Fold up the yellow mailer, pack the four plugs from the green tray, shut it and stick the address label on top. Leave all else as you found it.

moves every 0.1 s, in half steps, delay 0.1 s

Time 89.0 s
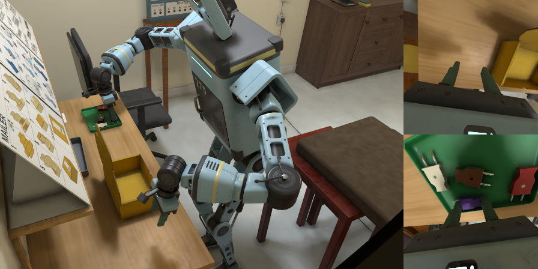C537 R405762622517598494459513590044e442685682 L473738450478597505457486589050e561682432

R500474500
R500468500
R501468497
R511464477
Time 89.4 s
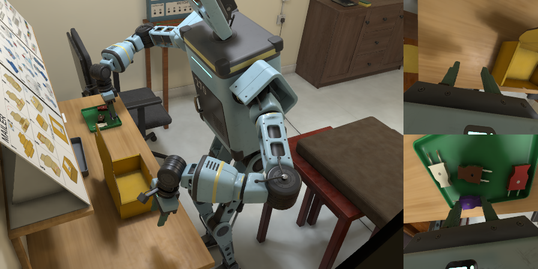C537 R405757622517598494459513590044e442683683 L473738450478597505457486589050e561682432

R520462452501500497500e483494484
R526462431
R525462416
R524468401
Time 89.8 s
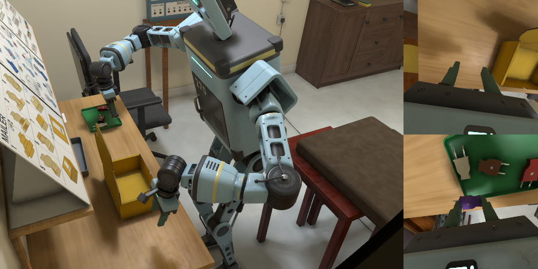C537 R409748610518598494459513590044e439682680 L473738450478597505457486589050e561682432

R522474388
R519480383
R516486382498500501500e461516405
R519488383e466512403
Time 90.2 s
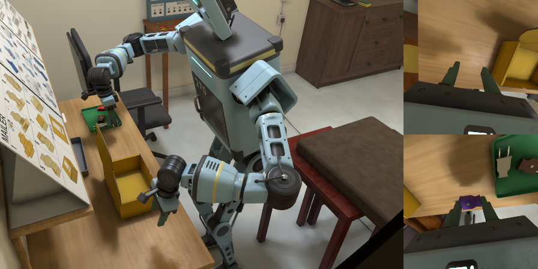C537 R414743586519598494459513590044e430687664 L473738450478597505457486589050e561682432

R526488384e472512400
R540492388
R552490395
R569492407
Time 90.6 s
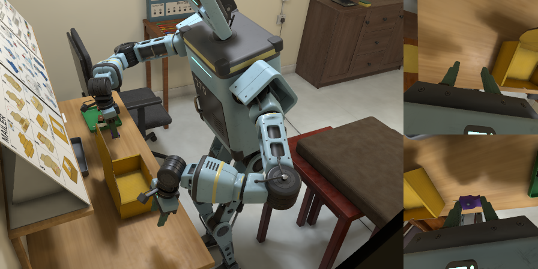C537 R420741561518598494459513590044e423690642 L473738450478597505457486589050e561682432

R583494415500498500500
R585496416
R579496413e510506410
R567498403e515500402
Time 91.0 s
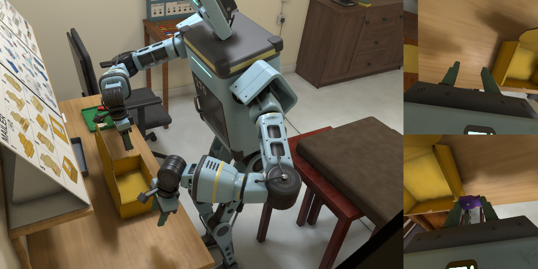C537 R438740541518598495458513590044e423693623 L473738450478597505457486589050e561682432

R557498395
R549500392
R542500389
R540500388
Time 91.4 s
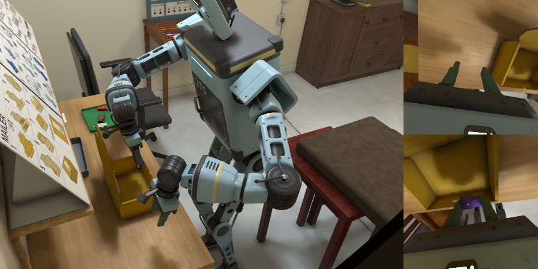C537 R449739518518598495458512590044e429693599 L473738450478597505457486589050e561682433

R536500394
R521500435
R507500478
hold
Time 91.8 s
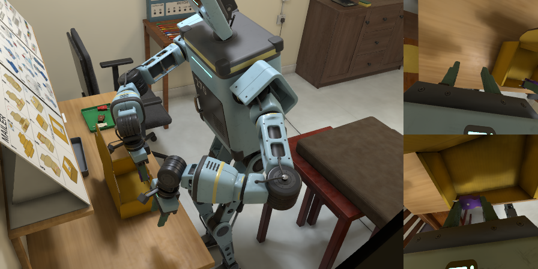C537 R456740500518598495458512590044e439691579 L474738450478597505457486589050e561682433

hold
hold
hold
R495500503500498500500
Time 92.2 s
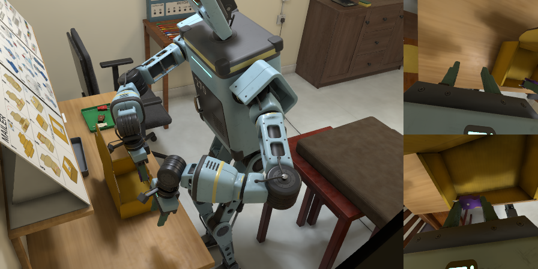C537 R455740500518598494458513590044e439691580 L473738450478597505457486589050e561682433

R489506505
R490534503
R496564500e508522503
R496576497e513526500
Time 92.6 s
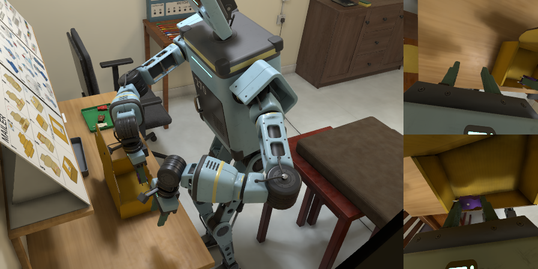C537 R454745501518598494458513590044e439692580 L473738450478597505457486589050e561682433

R496574497e517528498
R497556499
R500538500
R499524498
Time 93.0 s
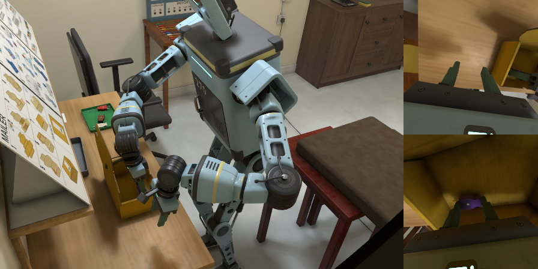C537 R453759500518598494458513590044e442698580 L473738450478597505457486589050e561682433

R500520500500500500514
R500510500500500500511
hold
hold
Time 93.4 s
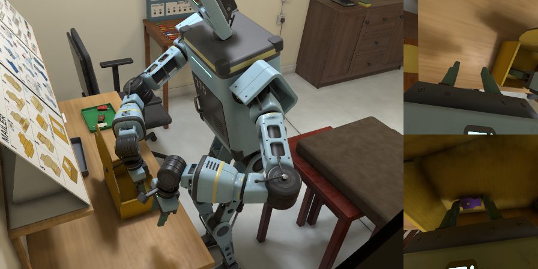C537 R453762500518598494458513590055e443699580 L473738450478597505457486589050e561682432

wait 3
R500482500
R500460500
R503436501
R504422507
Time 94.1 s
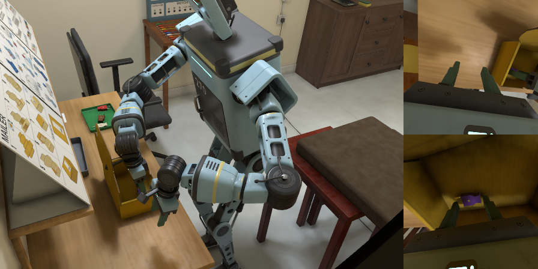C537 R453758500518598494458513590055e442698580 L473738450478597505457486589050e561682432

R495424530503502501500e466468522
R484442557505504502500e457476544
R472466586507506501500e452492569
R461486609510508502500e453502589
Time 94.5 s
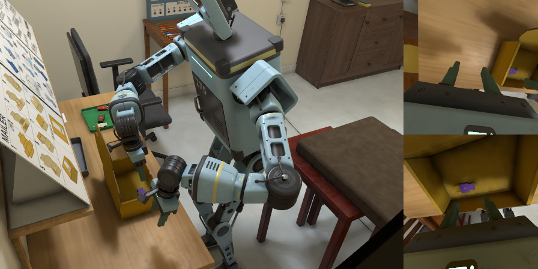C537 R452742507517598496459511591055e435692585 L473738450478597505457485589050e561682432

R455496619512510501500e456504599
R450496617512510501500e463498600
R438500612513510503500
R427500604513510503500
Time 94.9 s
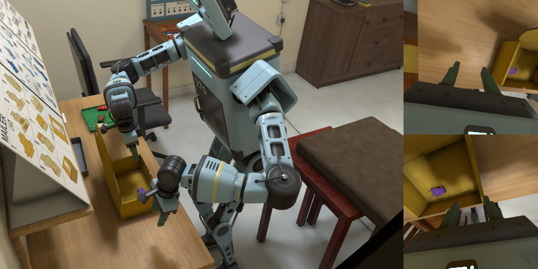C537 R443740531515599501465504594055e426692606 L473738450478597505457486589050e561682432

R416502594513510503500
R407504586513508503500
R408506585513508503500
R416506590511510504500e493480566
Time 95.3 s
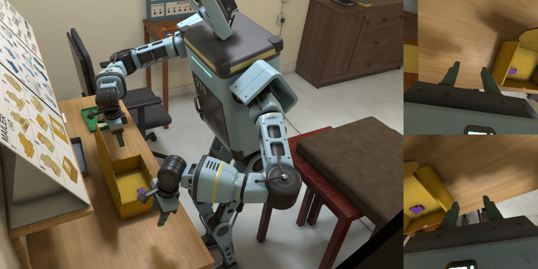C537 R425740553513599509472495596055e422690624 L473738450478597505457486589050e561682432

R426506601508510503500e497480578
R436508609505510502500e505486585
R447510612504510503500e512490590
R452510614502510504500e517488590
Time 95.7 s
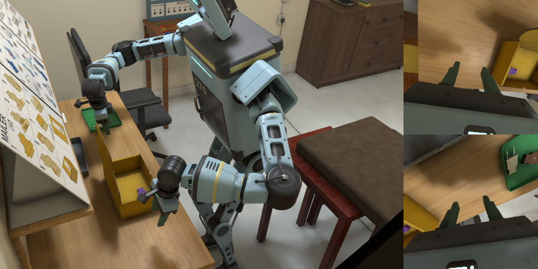C537 R409742574513598514479489597055e422686641 L473738450478597505457486589050e561682432

R458516611503510501500e523490585
R458518607503508501500e524490573
R460522594501508502500e524492560
R465530585501508502500e523496549
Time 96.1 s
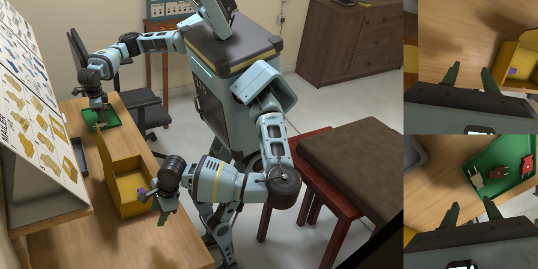C537 R399744599512598514486487598055e427684659 L473738450478597505457486589050e561682432

R465536576
R467544568
R481528541
R493508513
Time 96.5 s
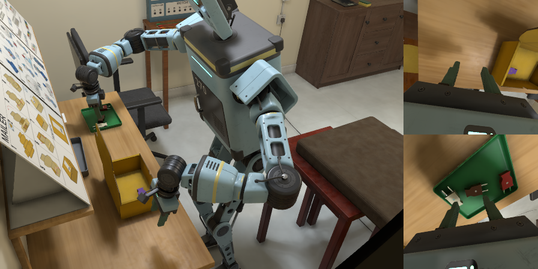C537 R392752616512598514490487599055e431684668 L473738450478597505457486589050e561682433

hold
hold
R500514500500502500500
R501528502500506500500
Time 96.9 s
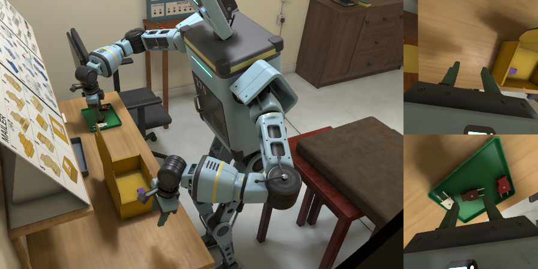C537 R391753618512598514490487599055e431684668 L473738450478597505457486589050e561682433

R501530502
R501526502500504500500
R501522502
R501518502
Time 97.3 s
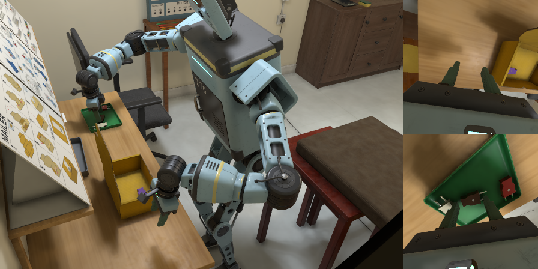C537 R391759618513598514493487599055e432686667 L473738450478597505457486589050e561682433

R501512502
hold
hold
R500500500500500500479
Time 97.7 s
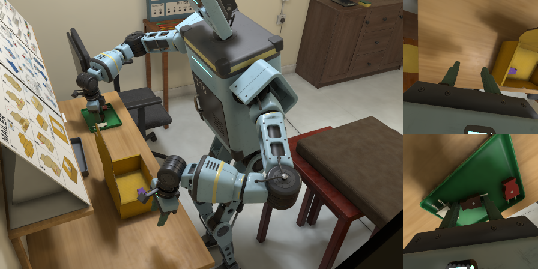C537 R391762618513598514494487599055e432687667 L473738450478597505457486589050e561682433

hold
hold
hold
hold
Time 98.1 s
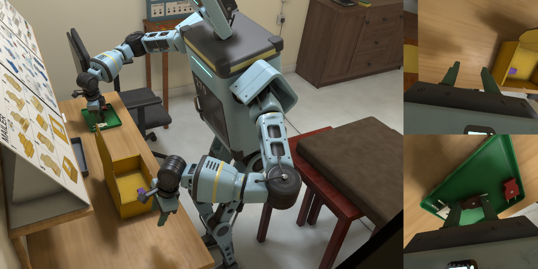C537 R391762618513598514494487599044e432687667 L473738450478597505457486589050e561682433

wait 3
R500486500
R500472500
R500466500
R503468496
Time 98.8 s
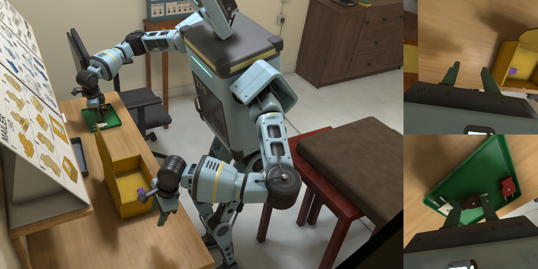C537 R391758618513598514494487599044e432686668 L473738450478597505457486589050e561682433

R511464477
R521462453
R530460431499496498500e481492471
R534460417499492498500e476494458
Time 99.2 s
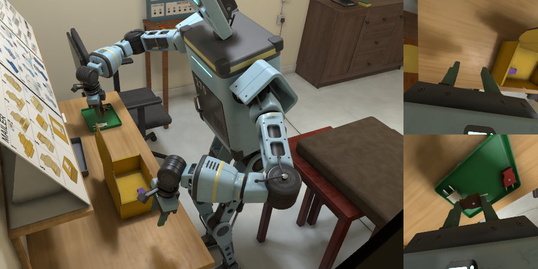C537 R394750611513598514493487599044e431685667 L473738450478597505457486589050e561682433

R540466406499490498500e474502444
R540474397499490498500e474506430
R541482392499490498500
R541484392499490498500
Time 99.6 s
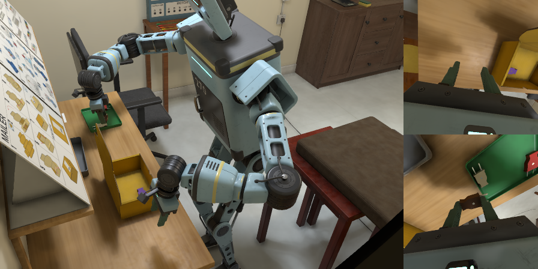C537 R403744590513598514486488598044e425684655 L473738450478597505457486589050e561682432

R548488395499488498500
R557488399497488499500
R566490406498488501500e493506420
R575492410498490501500e498504420
